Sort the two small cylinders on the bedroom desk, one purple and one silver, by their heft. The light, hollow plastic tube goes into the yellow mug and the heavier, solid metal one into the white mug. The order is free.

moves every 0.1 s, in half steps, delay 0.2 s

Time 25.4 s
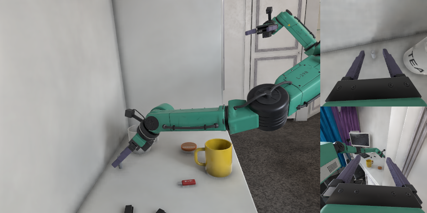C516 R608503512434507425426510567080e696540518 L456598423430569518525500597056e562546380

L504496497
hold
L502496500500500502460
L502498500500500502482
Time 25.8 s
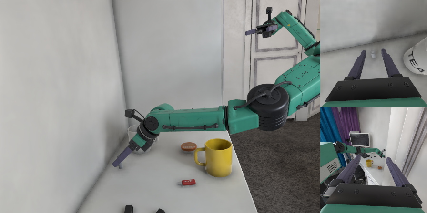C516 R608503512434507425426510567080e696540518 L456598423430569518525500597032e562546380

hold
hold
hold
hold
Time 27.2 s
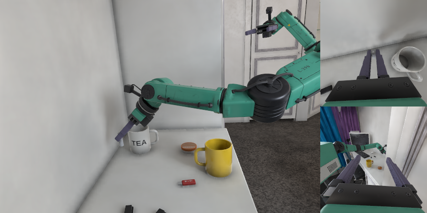C516 R608503512434507425426510567080e696540518 L459577430433571520529500596013e560539378

L541472578496506486500
L542494582495504485500
L538508575495504485500
L531512554496504488500
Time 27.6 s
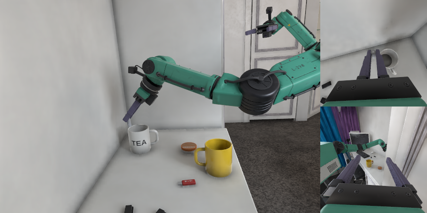C516 R608503512434507426426510567080e696540518 L466568444439577521533500595013e557537385

L521510531497502492500
L510504513
hold
hold
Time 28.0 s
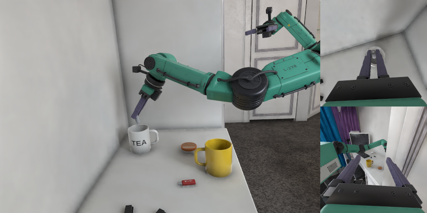C516 R608503512434507425426510567080e696540518 L471570455446582520534500594013e556537395

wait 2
L504498497
hold
L504498497
hold
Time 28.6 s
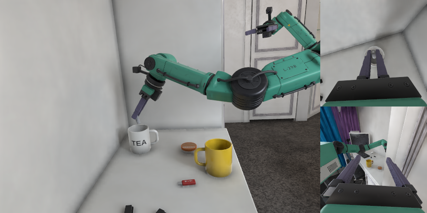C516 R608503512434507425426510567080e696540518 L471570455446582520534500594013e556537395

hold
L502514500497500496500
L502532500497500492500
L504554499496500490500
L506570499496500486500
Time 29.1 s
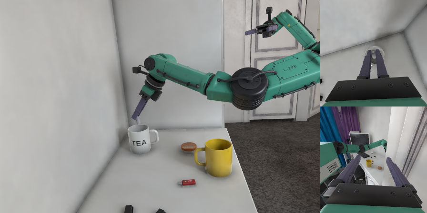C516 R608502512434507425426510567080e696540518 L471572454447583519534500594013e556537396

L496574501495500485500
L486570504494500487500
L489554506494500491500
L495538505
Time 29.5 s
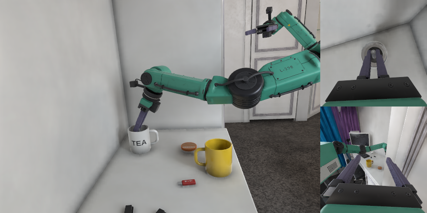C516 R608502512434507426426510567080e696540518 L470586455456588517534499594013e556538402

L500526500
L504520497500500502510
L506510497500500500506
L504502497
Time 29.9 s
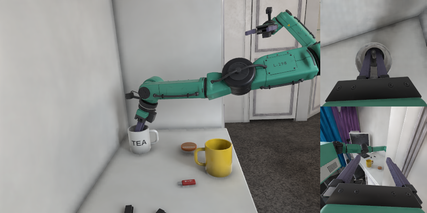C516 R608503512434507426426510567080e696540518 L468596456460590515534500594013e556532413

hold
hold
hold
L506496497
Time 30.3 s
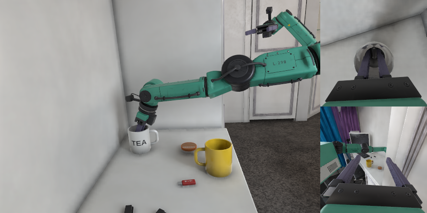C516 R608503512434507426426510567080e696540518 L468598456460591515534500594019e556530415

hold
hold
hold
hold
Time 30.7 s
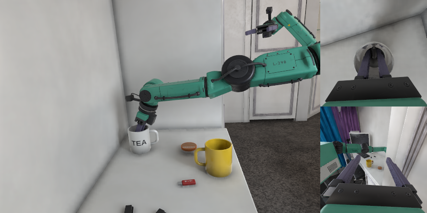C516 R608503512434507425426510567080e696540518 L468598456460591515534500594019e556530415

L504482497503500506500
L504462497504500512500
L507438495507500519500
L508416497510500525540
L512404496510500527540
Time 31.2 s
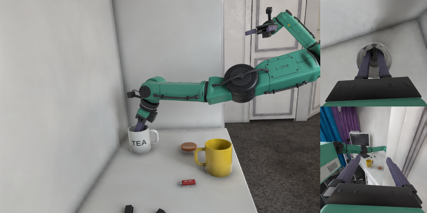C516 R608503512434507425426510567080e696540518 L468593456455588516534500594019e557536408

L515398495510502525540
L527398492510502523540
L535406488509502521526
L535430488507502517500
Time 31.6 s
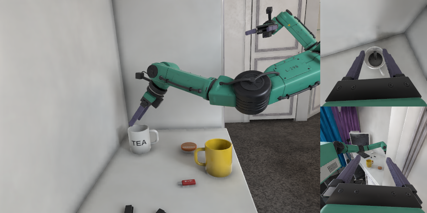C516 R608503512434507425426510567080e696540518 L470573455439576522535500594059e557539392

L525456490504502510500
L513478494503500504500
hold
L502496500
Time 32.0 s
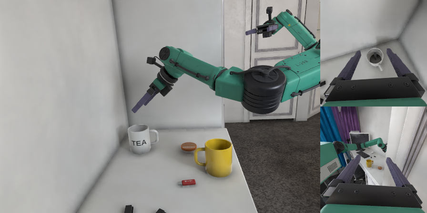C516 R608502512434507425426510567080e696540518 L476560453432568526536500593080e558534380

L502496500
hold
hold
hold
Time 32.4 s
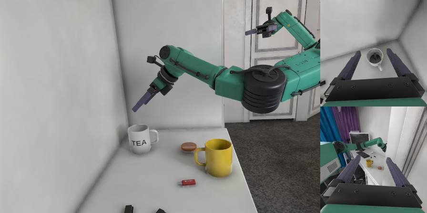C516 R608503512434507425426510567080e696540518 L477560453432568526535500594080e558534379

hold
hold
hold
hold
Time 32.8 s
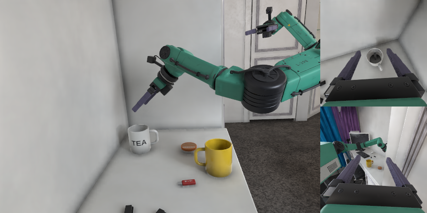C516 R608503512434507425426510567080e696540518 L477560453432568526535500593080e558534379

hold
hold
hold
hold
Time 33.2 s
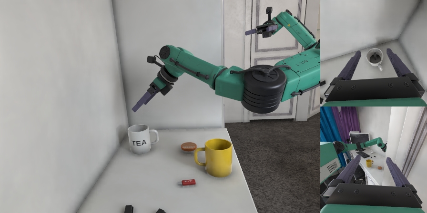C516 R608503512434507425426510567080e696540518 L476560453432568526535500593080e558534379

done
